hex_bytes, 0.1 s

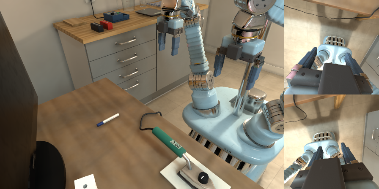R 93 313 751, -3 100 -3, -64 0 77, 61. L 261 310 506, 0 100 0, -64 0 77, 94. Camera 459, -2 58 81, 100 4 0

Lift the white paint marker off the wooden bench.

92A7C485080689B81B99E800800800800800800000
